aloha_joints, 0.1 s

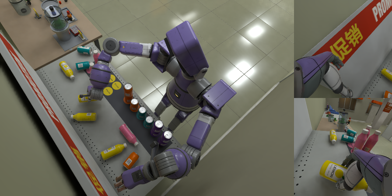R joints 107 50 -124 90 -111 86 -7, 481 -397 72, 35 -8 -93, -50 -86 -12, 47, tips 15 15 125, 21 77 126, 4 78 126, -13 77 121. L joints 85 23 -18 84 42 -104 3, 577 197 401, 16 -1 -99, -93 33 -15, 77, tips 15 -1 125, 21 -93 125, 4 -92 125, -13 -93 121. Torso joints 530. Base. Camera 572 218 1214, -32 -28 -90, -77 64 7
[1.491, 0.398, -0.315, 1.464, 0.729, -1.822, 0.047, 0.80, 0.015, -0.001, 0.125, 0.021, -0.093, 0.125, 0.004, -0.092, 0.125, -0.013, -0.093, 0.121, 1.867, 0.868, -2.168, 1.567, -1.940, 1.504, -0.117, 0.49, 0.015, 0.015, 0.125, 0.021, 0.077, 0.126, 0.004, 0.078, 0.126, -0.013, 0.077, 0.121, 0.530, 0.000, 0.000, 0.000]

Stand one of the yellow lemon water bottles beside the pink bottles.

[1.488, 0.398, -0.316, 1.462, 0.729, -1.820, 0.046, 0.80, 0.015, -0.001, 0.125, 0.021, -0.093, 0.125, 0.004, -0.092, 0.126, -0.013, -0.092, 0.121, 1.908, 0.889, -2.158, 1.594, -1.926, 1.545, -0.138, 0.33, 0.016, 0.045, 0.117, 0.021, 0.060, 0.122, 0.004, 0.067, 0.123, -0.013, 0.073, 0.121, 0.530, 0.000, 0.000, 0.000]
